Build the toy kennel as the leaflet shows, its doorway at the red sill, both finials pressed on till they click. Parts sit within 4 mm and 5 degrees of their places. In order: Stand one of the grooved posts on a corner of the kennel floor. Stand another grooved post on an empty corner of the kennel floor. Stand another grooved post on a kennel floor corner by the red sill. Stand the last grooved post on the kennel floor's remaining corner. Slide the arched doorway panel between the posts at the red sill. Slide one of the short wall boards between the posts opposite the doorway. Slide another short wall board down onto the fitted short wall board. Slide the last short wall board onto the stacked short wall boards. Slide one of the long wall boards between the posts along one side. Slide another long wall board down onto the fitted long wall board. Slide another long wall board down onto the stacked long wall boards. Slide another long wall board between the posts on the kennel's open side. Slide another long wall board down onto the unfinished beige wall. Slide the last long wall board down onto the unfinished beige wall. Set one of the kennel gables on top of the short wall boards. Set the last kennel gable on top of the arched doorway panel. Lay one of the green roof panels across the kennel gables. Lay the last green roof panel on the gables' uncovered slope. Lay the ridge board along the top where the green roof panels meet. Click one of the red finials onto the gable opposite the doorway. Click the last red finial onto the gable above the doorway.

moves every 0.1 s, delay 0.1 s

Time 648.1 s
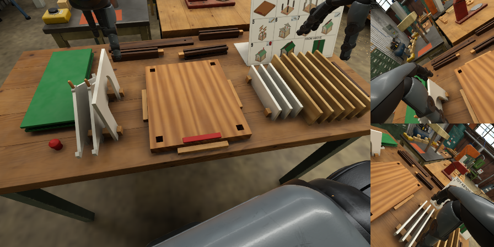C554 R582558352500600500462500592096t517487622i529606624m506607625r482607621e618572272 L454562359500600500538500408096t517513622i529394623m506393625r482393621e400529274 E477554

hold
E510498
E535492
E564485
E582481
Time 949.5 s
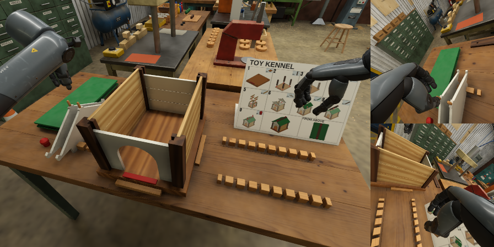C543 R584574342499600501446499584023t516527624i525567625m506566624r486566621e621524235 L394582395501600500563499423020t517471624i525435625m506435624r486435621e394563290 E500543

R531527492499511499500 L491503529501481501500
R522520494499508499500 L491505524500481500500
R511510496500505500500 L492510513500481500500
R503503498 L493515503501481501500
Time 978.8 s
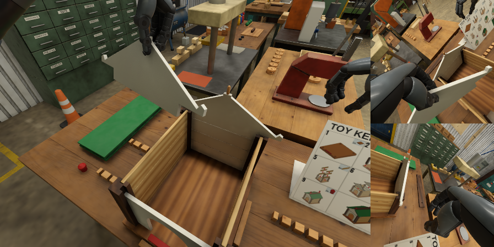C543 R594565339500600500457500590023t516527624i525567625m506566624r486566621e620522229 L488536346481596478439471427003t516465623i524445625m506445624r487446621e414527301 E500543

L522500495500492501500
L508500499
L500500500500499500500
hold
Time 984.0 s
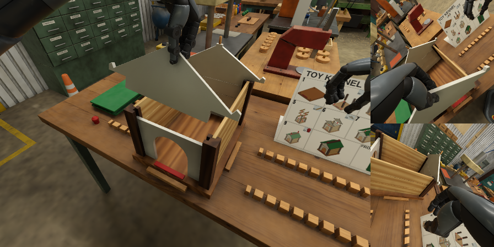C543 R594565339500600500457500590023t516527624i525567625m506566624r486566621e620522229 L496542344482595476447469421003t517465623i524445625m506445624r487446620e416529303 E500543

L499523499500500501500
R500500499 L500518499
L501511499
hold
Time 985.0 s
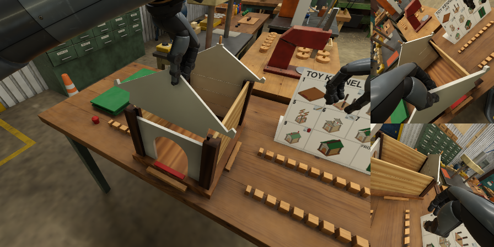C543 R594565339500600500457500590023t516527624i525567625m506566624r486566621e620522229 L496552344482595475447469421003t517465623i524445625m506445624r487446620e414533303 E500543

L500504502
L501505501
L501505500500500501500
L501504500500499501500
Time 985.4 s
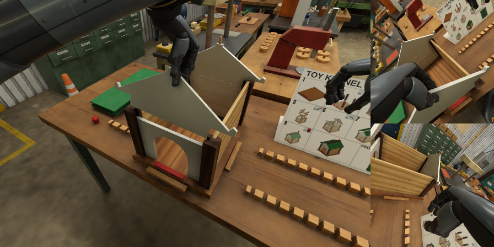C543 R594565339500600500457500590023t516527624i525567625m506566624r486566621e620522229 L496554345483595474448469420003t517465623i524445625m506445624r487446620e414534303 E500543

L501502500500498501500
L502502501500498500500
L502502501500498499500
L500502500499499498500
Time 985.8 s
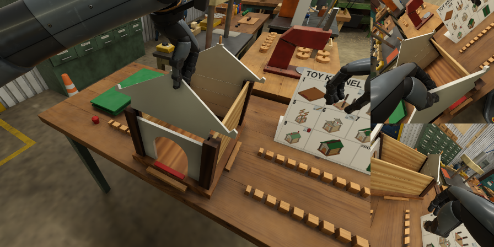C543 R594565339500600500457500590023t516527624i525567625m506566624r486566621e620522229 L497556345483595473450468419003t517465623i524445625m506445624r487446620e415534304 E500543

L499502500499500497500
L498502500499500497500
L498501501499500498500
L500501501499501499500
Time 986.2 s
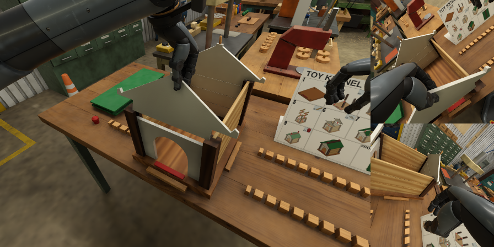C543 R594565339500600500457500590023t516527624i525567625m506566624r486566621e620522229 L497557345487595472450469419003t517465623i524445625m506445624r487446620e413536303 E500543

L501501501499502499500t506459477i498527485m500510495r500505498
L500500501500502499500
L499499500502501499500
L495498494507501496500
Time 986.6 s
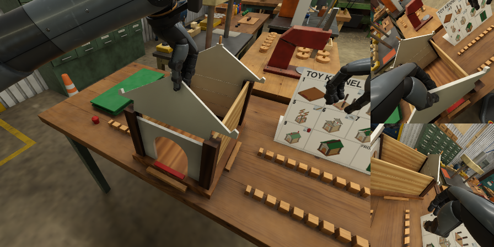C543 R594565339500600500457500590023t516527624i525567625m506566624r486566621e620522229 L497557346487595472447469421003t517465623i524445625m506445624r487446620e412536303 E500543

L492498487512500493500
L489500484514499492500
L489502484513500492500e468504477
L494503490508500495500e480501484
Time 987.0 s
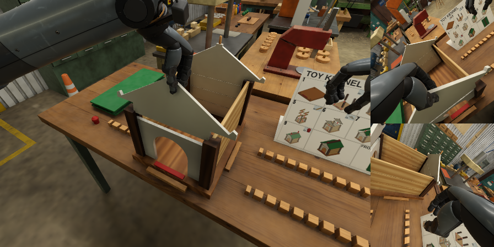C543 R594565339500600500457500590023t516527624i525567625m506566624r486566621e620522229 L494557341497599488445489417003t517465623i524445625m506445624r487446620e400539295 E500543

L499501496e494501495
hold
hold
L498501498502500500500
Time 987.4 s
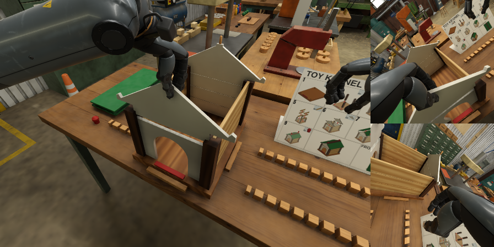C543 R594565339500600500457500590023t516527624i525567625m506566624r486566621e620522229 L493558340500600493445494417003t517465623i524445625m506445624r487446620e398539294 E500543

L497503495504500499500
L497504495504500498500
L499506496503500498500
L499508498
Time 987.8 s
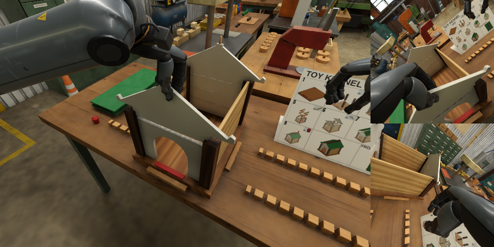C543 R594565339500600500457500590023t516527624i525567625m506566624r486566621e620522229 L492559339502600498445499416003t517465623i524445625m506445624r487446620e395541292 E500543

L500509499
L500505500
hold
hold
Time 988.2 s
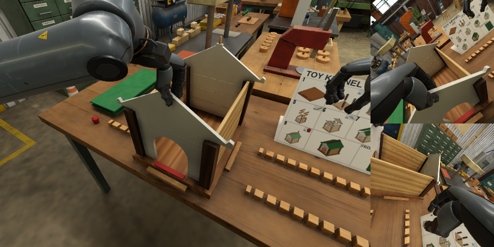C543 R594565339500600500457500590023t516527624i525567625m506566624r486566621e620522229 L492562338502600499445500416003t517465623i524445625m506445624r487446620e394542291 E500543

hold
hold
L499500501
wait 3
Lt503478492i499515494m500506498r500503499
Lt499500500i500501500m500501500r500501500
Lt500501500i500499500m500499500r500499500
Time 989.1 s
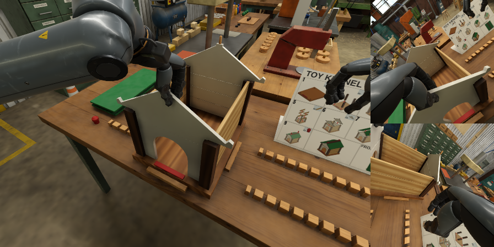C543 R594565339500600500457500590023t516527624i525567625m506566624r486566621e620522229 L492562338502600499445500416004t517465623i524444625m506445625r487446621e394542291 E500543

L500501500t500501500i500499500m500498500r500498500
Lt500501499i500498499m500497499r500497500
Lt500501499i500497499m500497499r500497500
Lt500507499i501490499m500492500r499491500
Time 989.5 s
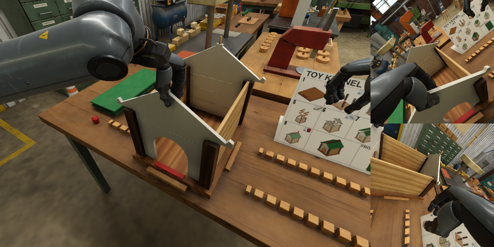C543 R594565339500600500457500590023t516527624i525567625m506566624r486566621e620522229 L492562338502600499445500416009t517468623i524442625m506442624r487443621e394542291 E500543

Lt500506500m500492501r499491500
Lt500503500i501494500
Lt500500501i500499500m500498500
hold
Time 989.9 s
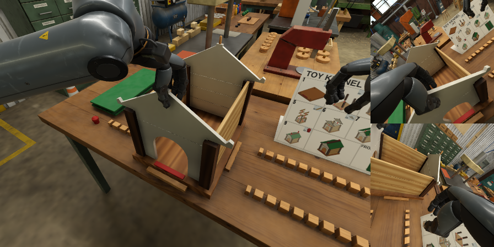C543 R594565339500600500457500590023t516527624i525567625m506566624r486566621e620522229 L492562338502600499445500416023t517473623i525433624m506434625r486434621e394542291 E500543

hold
L499489500
L499476500
L500464500
L499457499
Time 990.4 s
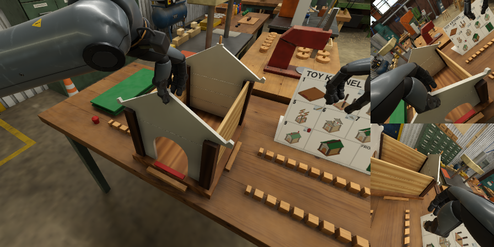C543 R594565339500600500457500590023t516527624i525567625m506566624r486566621e620522229 L492556338502600499445500416022t517473624i525434624m506434625r486434621e396538292 E500543

L492454500
L483457500
L469472499
L456486499e476497473
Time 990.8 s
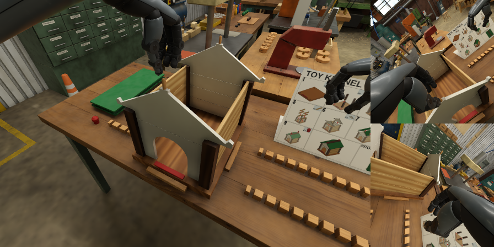C543 R594565339500600500457500590023t516527624i525567625m506566624r486566621e619522229 L487537338502600499445500416022t517473624i525434624m506434625r486434621e395533289 E500543

L449496500
L448499500
L449500499
L450500499
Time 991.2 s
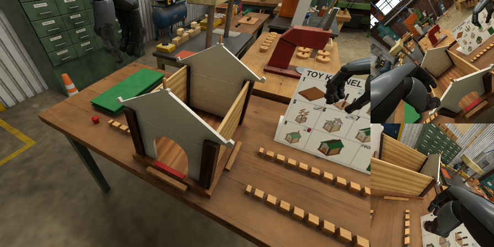C543 R594565339500600500457500590023t516527624i525567625m506566624r486566621e620522229 L466535338502600499445500416022t517473624i525434624m506434625r486434621e384533274 E500543

L450500500
L450500500
L452500500e490491462
L455500500
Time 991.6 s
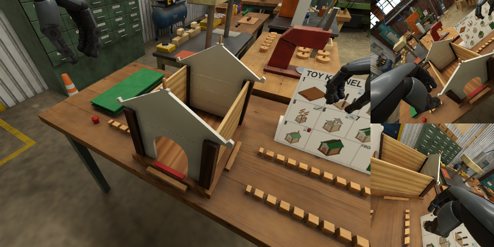C543 R594565339500600500457500590023t516527624i525567625m506566624r486566621e620522229 L444535338502600499445500416022t517473624i525434624m506434625r486434621e378532258 E500543

L464499499
L474500499
L486500500
hold
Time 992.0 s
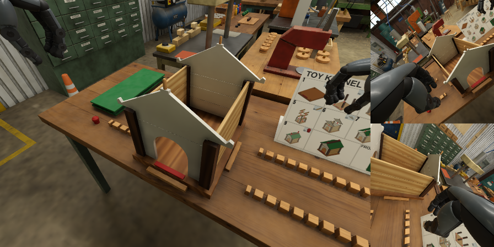C543 R594565339500600500457500590023t516527624i525567625m506566624r486566621e620522229 L430535338502600499445500416022t517473624i525434624m506434625r486434621e377529249 E500543

hold
hold
R500498500 L500499500
R500495500e500496500 L500495500e500495499
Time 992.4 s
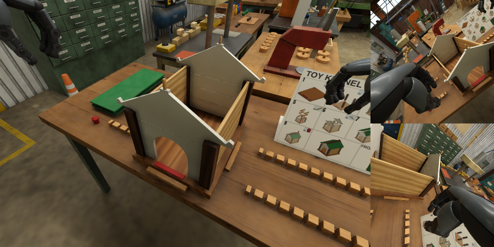C543 R594565339500600500457500590023t516527624i525567625m506566624r486566621e620522229 L429535338502600499445500416022t517473624i525434624m506434625r486434621e377529249 E500543

R500490500e500490500 L500489500e500489499
R500485500e500484500 L500484500e500483499
R500480499e500480500 L500480500e500481500
R500475499e500479500 L500475500e500480502
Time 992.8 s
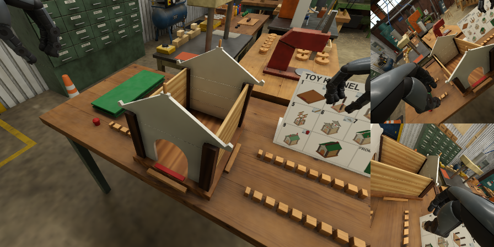C543 R594565339500600500457500590023t516527624i525567625m506566624r486566621e620521229 L429535338502600499445500416022t517473624i525434624m506434625r486434621e377528249 E500543

R500474500e500479500 L500475500e500481503
R499477500e500480501 L500478500e500481501
R500480500e500481500 L500480500e500481500
R500481500e500481500 L501481500e500481500
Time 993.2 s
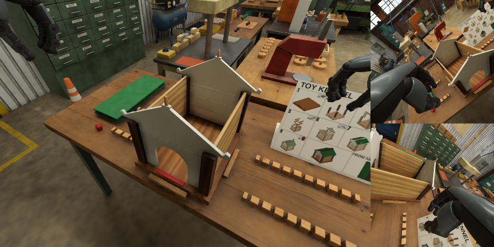C543 R594563339500600500457500590023t516527624i525567625m506566624r486566621e620521229 L429533338502600499445500416022t517473624i525434624m506434625r486434621e377528250 E500543

R500482500e500481500 L501482500e500481499
R500483500e500481500 L500482500e499481499
R500481500e500480500 L500480499e499481499
R500478500e500479500 L500479500e500480500
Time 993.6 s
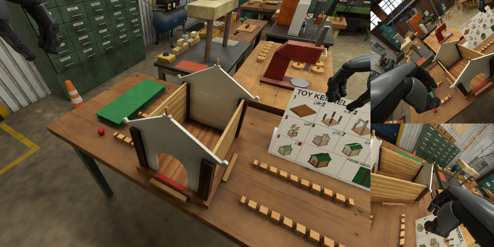C543 R594564339500600500457500591023t516527624i525567625m506566624r486566621e620521229 L429534338502600499445500416022t517473624i525434624m506434625r486434621e377528250 E500543

R500479500e500480500 L500480500e500480499
R500482500e500481500 L500481500e500481499
R500482500e500481500 L500482500e500481499
R500481500e500481500 L500481500e500481499
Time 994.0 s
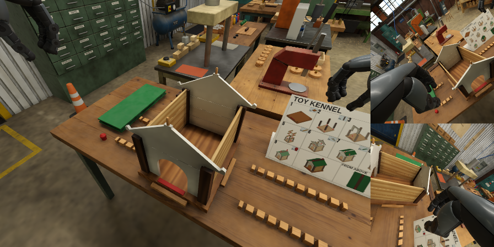C543 R594563339500600500457500591023t516527624i525567625m506566624r486566621e620521229 L429533338502600499445500416022t517473624i525434624m506434625r486434621e377528250 E500543

R500481500e500481500 L500482500e500482499
R500481500e500481500 L500481499e500482499
R500481500e500481500 L500481500e500482499
R500481499e500482500 L500481500e500482500
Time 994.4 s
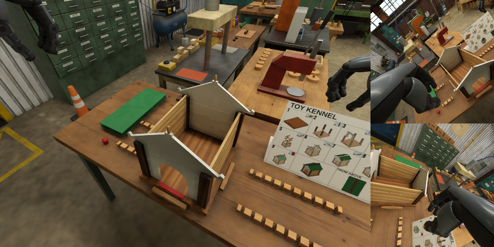C543 R594563339500600500457500590023t516527624i525567625m506566624r486566621e620521229 L429533338502600499445500416022t517473624i525434624m506434625r486434621e377528250 E500543

R500482499e501482500 L500482500e499483500
R500480500e500480500 L500480500e499480499
R500482500e500479500 L500481500e500479498
R500485500e500479500 L500485500e500479495
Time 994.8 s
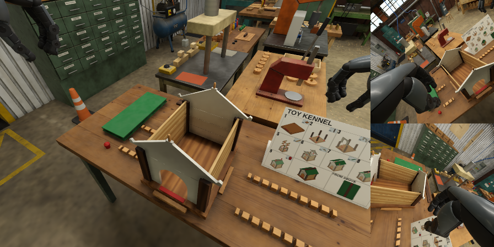C543 R594563339500600500457500590023t516527624i525567625m506566624r486566621e620521229 L429534338502600499445500416022t517473624i525434624m506434625r486434621e377528250 E500543

R500491500e500485500 L500491500e500484495
R500496500 Le500493497
hold
hold
